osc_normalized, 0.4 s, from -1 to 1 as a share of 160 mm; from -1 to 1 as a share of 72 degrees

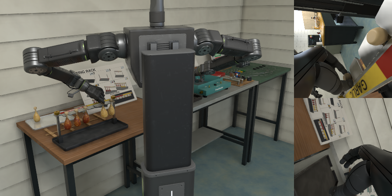R 520 -328 1061, 57 -3 -82, 56 74 37, 50, tips 12 8 105, 20 71 105, 5 70 105, -8 34 55, -18 33 50. L 347 236 1035, 46 -48 -75, 75 66 3, 7, tips 14 -24 104, 13 -51 105, 5 -37 54, -9 -35 48, -18 -34 44. Base. Camera -1109 313 1534, 92 -21 -32, -23 -97 -2

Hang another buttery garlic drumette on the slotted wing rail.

[0.000, 0.000, 0.000, 0.000, 0.000, 0.000, -0.24, 0.000, 0.000, 0.000, 0.000, 0.000, 0.000, 0.000, 0.000, 0.000, 0.000, 0.000, 0.000, 0.000, 0.000, 0.000, 0.000, 0.000, 0.000, 0.000, 0.000, 0.000, 0.74, 0.004, 0.050, 0.008, -0.003, -0.050, 0.009, 0.000, 0.000, 0.000, 0.000, 0.000, 0.000, 0.000, 0.000, 0.000, 0.000, 0.000, 0.000]
